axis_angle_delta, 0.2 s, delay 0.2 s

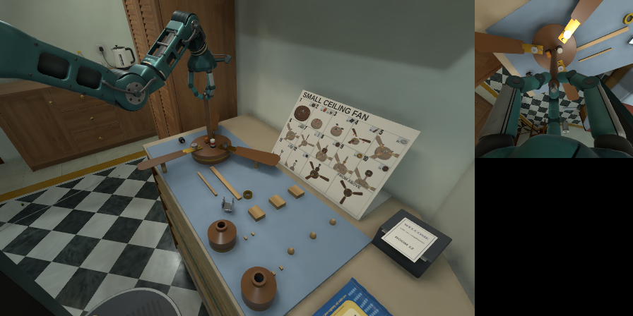R 611 243 276, 0 0 -100, -80 -60 0, 12, tips 0 -14 151, 12 7 151, -13 8 151. Base. Camera 277 -506 566, 43 69 -58, 84 -54 -2

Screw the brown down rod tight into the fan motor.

position: 0.0 0.1 0.1; rotation: -0.07 0.02 1.00 1.2; gripper: 0.0; thumb: 0.0 -0.1 0.0; index: 0.1 0.0 0.0; middle: -0.1 0.0 0.0
base: 0.0 0.0 0.0
